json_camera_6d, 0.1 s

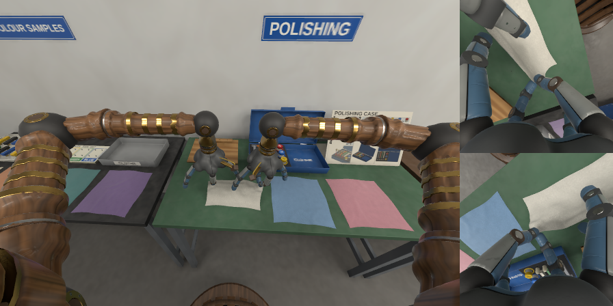R 131 127 661, 0 75 66, -22 -64 73, 0, tips 0 -5 179, 116 0 177, 0 11 179, -115 0 177. L -75 120 667, 0 75 67, 22 65 -73, 0, tips 0 6 180, 116 0 177, 0 -12 179, -116 0 177. Base. Camera 1493, 0 -75 -66
{"right": {"position": [0.131, 0.127, 0.661], "rotation": [-0.975, 0.147, -0.165, -0.221, -0.645, 0.732], "gripper": 0.000, "thumb": [0.000, -0.005, 0.179], "index": [0.116, 0.000, 0.177], "middle": [0.000, 0.011, 0.179], "ring": [-0.115, 0.000, 0.177]}, "left": {"position": [-0.075, 0.120, 0.667], "rotation": [0.976, -0.144, 0.160, 0.216, 0.650, -0.729], "gripper": 0.000, "thumb": [0.000, 0.006, 0.180], "index": [0.116, 0.000, 0.177], "middle": [0.000, -0.012, 0.179], "ring": [-0.116, 0.000, 0.177]}, "base": [0.000, 0.000, 0.000]}

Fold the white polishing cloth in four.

{"right": {"position": [0.131, 0.115, 0.650], "rotation": [-0.975, 0.147, -0.164, -0.221, -0.644, 0.733], "gripper": 0.000, "thumb": [0.000, 0.016, 0.165], "index": [0.116, 0.000, 0.177], "middle": [0.000, -0.019, 0.158], "ring": [-0.116, 0.000, 0.177]}, "left": {"position": [-0.075, 0.108, 0.656], "rotation": [0.976, -0.143, 0.161, 0.216, 0.649, -0.730], "gripper": 0.000, "thumb": [0.000, -0.017, 0.165], "index": [0.116, 0.000, 0.177], "middle": [0.000, 0.019, 0.158], "ring": [-0.116, 0.000, 0.177]}, "base": [0.000, 0.000, 0.000]}
